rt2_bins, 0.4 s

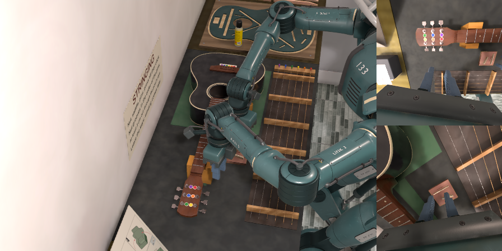R 450 10 770, -1 0 -100, -95 32 1, 25. L 465 255 877, -1 1 -100, -25 -97 0, 27. Base. Camera 284 1338 2086, 17 -71 -69, -98 -22 -2

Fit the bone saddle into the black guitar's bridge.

0 128 129 118 129 128 9 197 128 128 128 128 128 128 193 128 128 128
